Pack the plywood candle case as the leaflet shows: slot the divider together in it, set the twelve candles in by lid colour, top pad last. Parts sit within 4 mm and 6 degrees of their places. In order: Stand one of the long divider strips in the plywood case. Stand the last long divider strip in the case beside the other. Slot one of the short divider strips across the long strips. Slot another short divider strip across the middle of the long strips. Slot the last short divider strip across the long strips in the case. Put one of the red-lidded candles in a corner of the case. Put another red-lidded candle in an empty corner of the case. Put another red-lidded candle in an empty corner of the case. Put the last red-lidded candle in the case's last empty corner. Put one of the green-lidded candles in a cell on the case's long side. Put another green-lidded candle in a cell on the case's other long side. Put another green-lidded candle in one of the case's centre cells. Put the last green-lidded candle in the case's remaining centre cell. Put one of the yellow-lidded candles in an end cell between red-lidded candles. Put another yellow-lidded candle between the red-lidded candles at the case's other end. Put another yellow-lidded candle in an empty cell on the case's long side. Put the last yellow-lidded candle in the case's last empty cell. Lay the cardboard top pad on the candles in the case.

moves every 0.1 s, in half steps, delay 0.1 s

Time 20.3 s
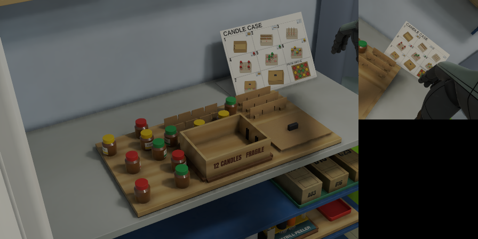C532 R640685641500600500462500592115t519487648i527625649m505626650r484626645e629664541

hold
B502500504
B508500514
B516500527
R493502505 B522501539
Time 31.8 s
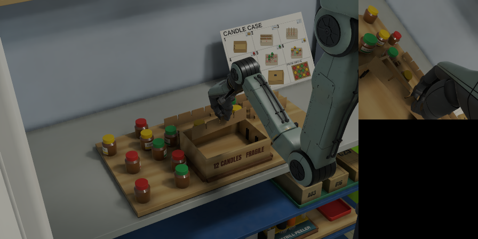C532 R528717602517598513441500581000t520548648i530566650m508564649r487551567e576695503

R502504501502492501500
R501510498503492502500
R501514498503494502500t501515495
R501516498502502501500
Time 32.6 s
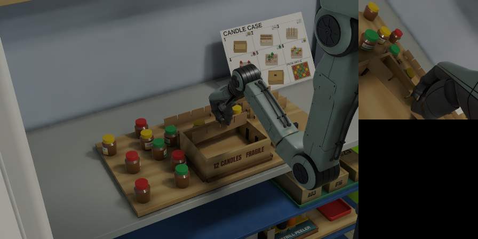C532 R528722602517597515444498582000t519548648i530565650m508564649r487551567e578696500

R500520496500510500500
R499520497
R500520500
R500526500
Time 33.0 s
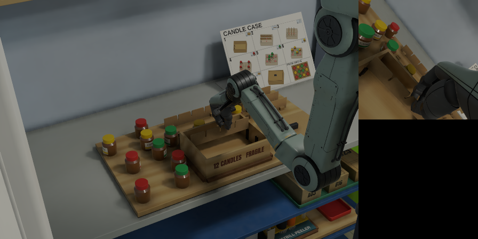C532 R529726601518597513451498587000t519548648i530565650m508564649r487551567e578696499

R500532500
R500532500
R500532500
R500528500
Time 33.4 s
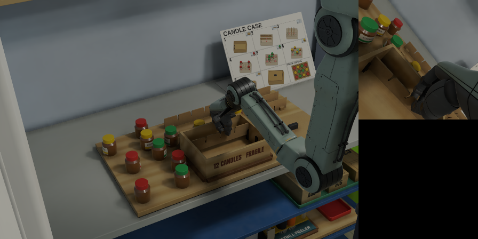C532 R529732601519597513451498587000t519548648i530565650m508564649r487551567e579696497

R500524500
R501514498
hold
hold
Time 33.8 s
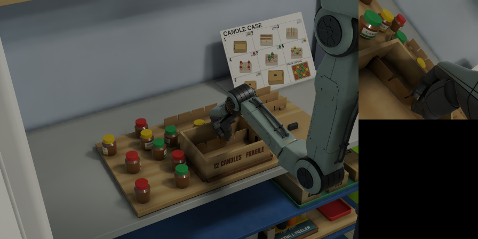C532 R529737601518597513451498587000t519548648i530565650m508564649r487551567e580696497

Rt500508498i499496499m500495498
R500502500t500499500i500499500m500499500
Ri500501500m500501500
hold
Rt500499500i500501500m500501500
R500500500i500501500m500501500
R500486500t500495500i500505500m500506500r500500501
R500468500t500495500i500506500m500507500r500498506
